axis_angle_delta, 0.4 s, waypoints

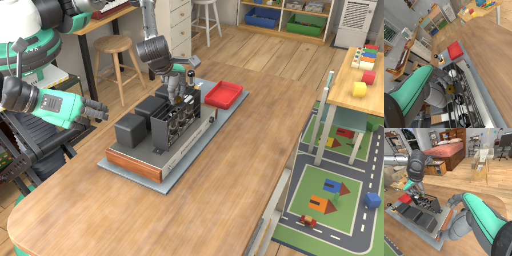R 489 -95 262, -21 68 -71, 96 30 0, 69, tips 15 5 124, 24 89 126, 6 89 125, -10 40 66, -22 39 59. L 549 169 187, -1 -1 -100, 29 -96 0, 18, tips 14 -28 124, 24 -61 126, 6 -60 125, -10 -43 56, -22 -42 51. Base. Camera 1110 -512 738, -48 64 -60, 81 59 0

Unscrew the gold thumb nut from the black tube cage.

right position: 0.1 0.0 -0.1; rotation: -0.11 0.99 0.06 0.1; thumb: 0.0 0.1 0.0; index: 0.0 0.0 0.0; middle: 0.0 0.0 0.0; ring: -0.1 0.0 0.0; little: 0.0 0.1 0.1
left position: 0.1 -0.2 0.0; rotation: 0.02 0.00 1.00 18.8; gripper: 0.3; thumb: 0.6 -2.1 -0.6; index: -0.3 1.2 -0.4; middle: 0.0 0.9 -0.4; ring: 0.0 0.0 0.0; little: 0.0 0.0 0.0
base: 0.0 0.0 0.0
